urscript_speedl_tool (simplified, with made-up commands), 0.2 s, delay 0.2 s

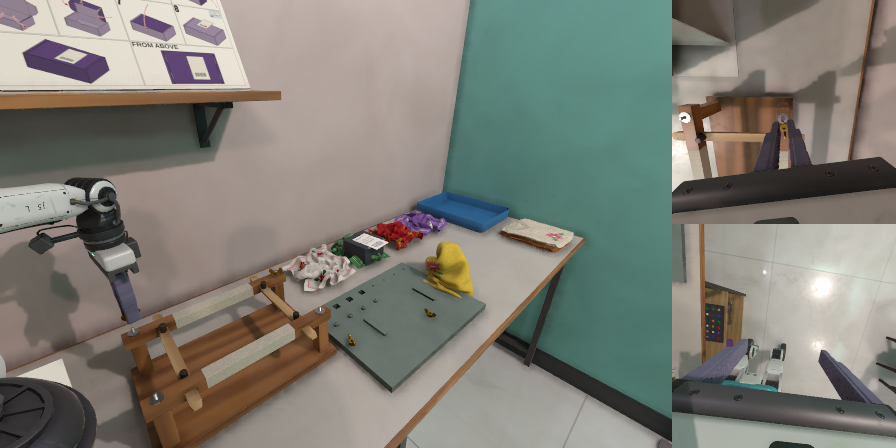R 356 198 27, 0 100 0, 66 0 -75, 128. L -426 434 514, 0 100 0, -76 0 65, 14. Base. Head 49 24. Camera 613, 0 41 91, 100 0 0

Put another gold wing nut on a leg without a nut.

right: speedl(in_tool([0.000, 0.000, 0.000, 0.00, 0.00, 0.00]), a=5)
right: rq_move(0)
left: speedl(in_tool([0.006, -0.002, 0.024, 0.00, 0.00, 0.00]), a=5)
left: rq_move(255)
set_base([0.000, 0.000, 0.00])
set_head([0.00, 0.00])
